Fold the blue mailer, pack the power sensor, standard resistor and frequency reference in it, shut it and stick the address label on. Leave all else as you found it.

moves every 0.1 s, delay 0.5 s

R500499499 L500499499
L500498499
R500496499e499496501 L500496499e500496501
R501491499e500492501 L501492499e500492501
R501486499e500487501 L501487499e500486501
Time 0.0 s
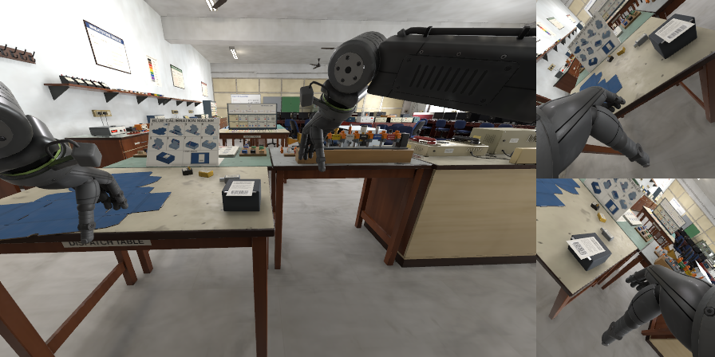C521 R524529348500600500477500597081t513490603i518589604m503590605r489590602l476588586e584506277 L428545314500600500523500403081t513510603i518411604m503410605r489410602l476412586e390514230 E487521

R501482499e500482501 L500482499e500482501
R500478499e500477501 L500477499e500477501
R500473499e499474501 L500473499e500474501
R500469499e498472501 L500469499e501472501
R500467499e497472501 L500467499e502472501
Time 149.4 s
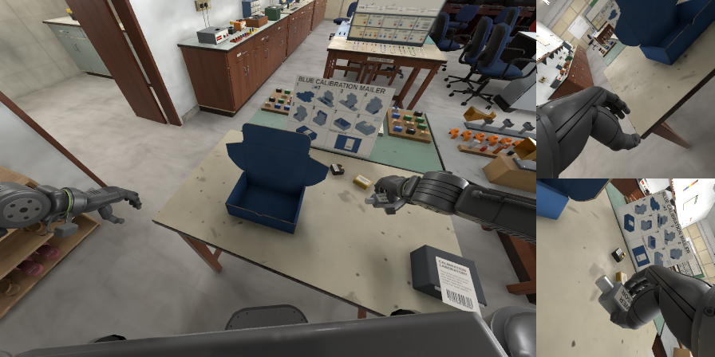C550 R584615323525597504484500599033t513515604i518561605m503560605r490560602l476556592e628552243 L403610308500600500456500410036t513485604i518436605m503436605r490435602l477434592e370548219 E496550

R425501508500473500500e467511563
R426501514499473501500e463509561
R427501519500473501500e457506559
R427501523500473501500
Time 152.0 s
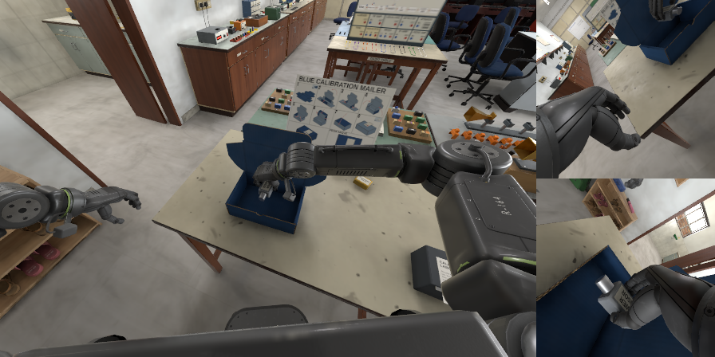C550 R498617337508597523405500532033t513515604i518560605m503560605r490560602l476556592e589561302 L403610308500600500456500410036t513485604i518436605m503436605r490435602l477434592e370548218 E496550

R501552498
R501536498
R501521499
R501513499
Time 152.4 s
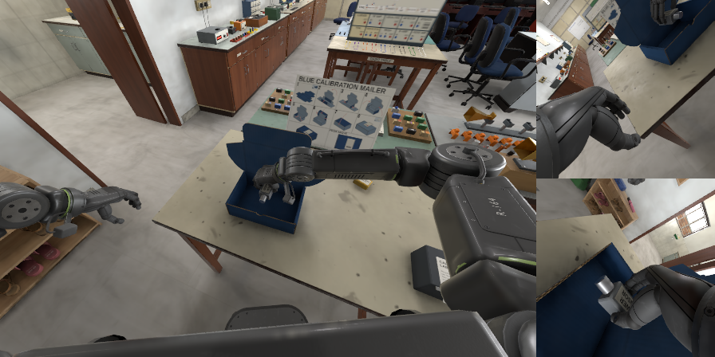C550 R498623337508597523405500532033t512515604i519560605m504560605r489560603l476556592e588563302 L403610308500600500456500410036t513485604i518436605m503436605r490435602l477434592e370548219 E496550

R501509499
R501504499
hold
hold
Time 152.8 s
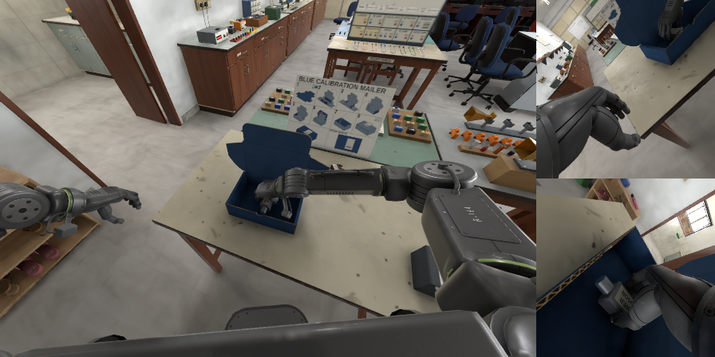C550 R498639337508597523405500532033t513515604i519560605m504560605r489560603l476556592e586573301 L403610308500600500456500410036t513485604i518436605m503436605r490435602l477434592e370548218 E496550

R501499499t502526494i499487497
hold
hold
hold
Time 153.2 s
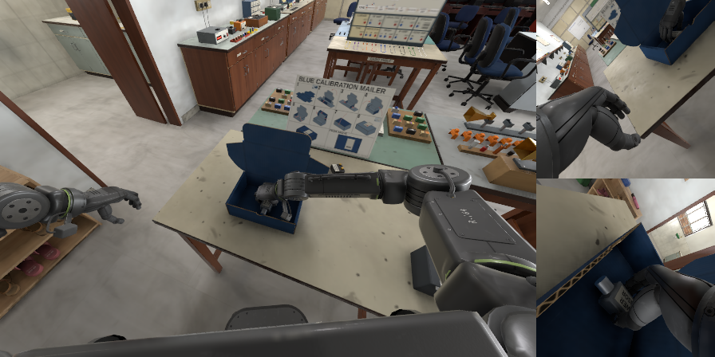C550 R498642337508597524405500532033t512515604i519560605m504560605r490560602l476556592e585575301 L403610308500600500456500410036t513485604i518436605m503436605r490435602l477434592e370548219 E496550

R501499499
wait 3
Rt501518496i499490498m500495499r500497499
Rt500505500i500497500m500498500r500499500
Rt500499500i500501500m500501500r500501500l500501500
Rt500499500i500501500m500501500r500502500l500502500
R501500499t500499500i500502500m500502500r500502500l500503500
Rt500498500i500502500m500503500r500503500l500503500
Rt500495500i500507500m500506500r500507500l500508500
Rt500491499i500511500m500512500r500512500l500517500
Rt500488499i500515499m500516500r500514500l500518499
Rt500485499i500517499m500518500r500517500l500516496
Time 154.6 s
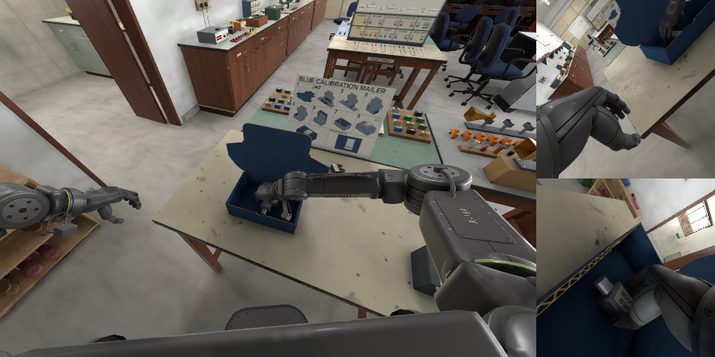C550 R498642337508597523405500532037t513512605i518562606m504561605r489561602l476557592e585575301 L403610308500600500456500410036t513485604i518436605m503436605r490435602l477434592e370548218 E496550

Rt500488500i499513500m500513500r500514499l501511496
hold
Ri500503500l500506497
hold
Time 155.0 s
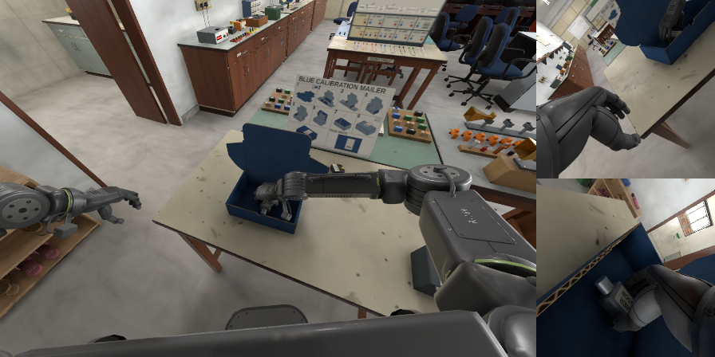C550 R498642337508597523405500532051t513506605i518570606m504570605r489570603l476571593e585575301 L403610308500600500456500410036t513485604i518436605m503436605r490435602l477434592e370548219 E496550

hold
hold
R501494499
R501476499
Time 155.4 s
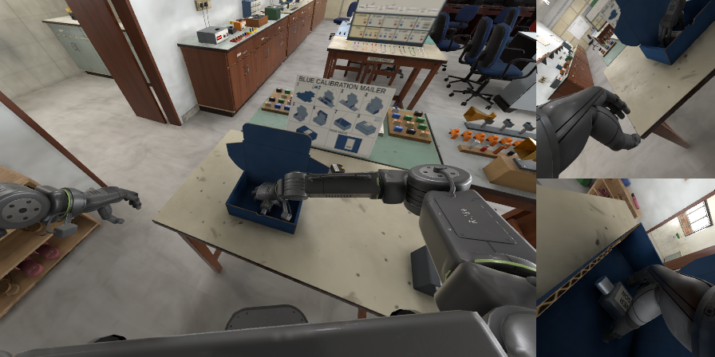C550 R498642337508597523405500532081t513493604i517586605m504585605r489586602l477584588e585575301 L403610308500600500456500410036t513485604i518436605m503436605r490435602l477434592e370548219 E496550

R502455499
R505442498500501500500
R511441495499503500500
R525452489499506501500
R540465483498510502500e539480478
